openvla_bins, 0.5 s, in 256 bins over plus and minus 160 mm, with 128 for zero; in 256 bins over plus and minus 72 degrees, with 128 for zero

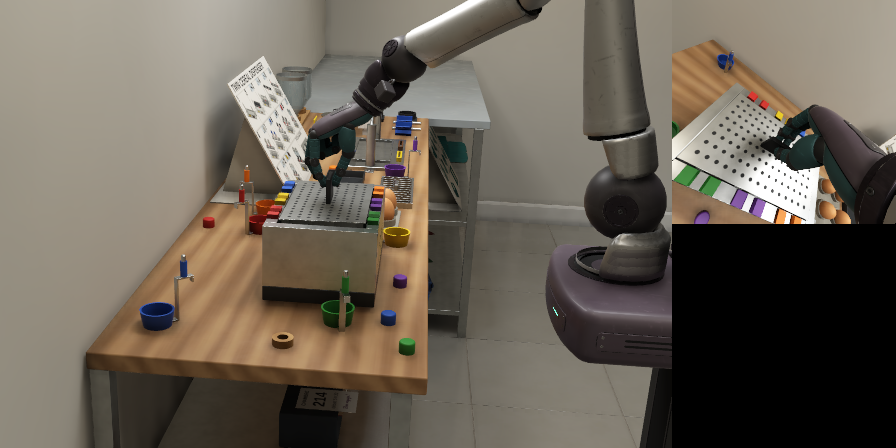R -10 -78 1496, -4 95 32, -100 -6 6, 3, tips 15 38 125, 23 57 125, 7 56 126, -10 43 56, -22 42 51. Base. Camera 593, 3 -94 -33

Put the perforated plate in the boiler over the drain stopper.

127 168 142 128 128 128 0 128 128 128 128 128 128 128 128 128 128 128 128 128 128 128 128 128 128
